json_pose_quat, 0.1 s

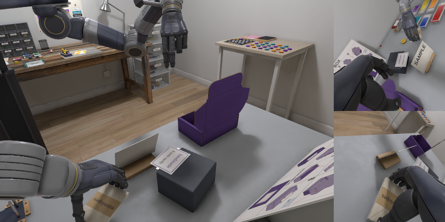R 511 -172 68, 1 2 -100, 4 100 2, 94, tips 15 -10 124, 21 99 125, 4 100 125, -12 99 122, -27 94 107. L 534 202 281, 3 -5 -100, -42 91 -6, 50, tips 15 -14 125, 23 -79 126, 6 -79 125, -10 -40 66, -22 -39 60. Base. Camera 800 -392 473, -37 78 -50, 91 41 -5
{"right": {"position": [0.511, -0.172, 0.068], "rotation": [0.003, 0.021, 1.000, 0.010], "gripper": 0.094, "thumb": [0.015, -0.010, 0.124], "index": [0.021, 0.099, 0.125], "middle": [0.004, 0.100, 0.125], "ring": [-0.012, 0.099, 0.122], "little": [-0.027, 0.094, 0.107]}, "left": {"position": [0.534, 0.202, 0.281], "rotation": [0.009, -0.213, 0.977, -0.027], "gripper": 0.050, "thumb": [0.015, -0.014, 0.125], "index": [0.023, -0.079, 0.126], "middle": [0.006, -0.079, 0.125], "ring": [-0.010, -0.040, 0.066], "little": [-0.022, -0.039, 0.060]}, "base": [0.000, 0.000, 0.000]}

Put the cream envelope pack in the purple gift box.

{"right": {"position": [0.511, -0.172, 0.106], "rotation": [0.002, 0.021, 1.000, 0.010], "gripper": 0.079, "thumb": [0.015, 0.007, 0.127], "index": [0.021, 0.089, 0.126], "middle": [0.004, 0.094, 0.125]}, "left": {"middle": [0.007, -0.079, 0.126], "little": [-0.021, -0.039, 0.060]}}
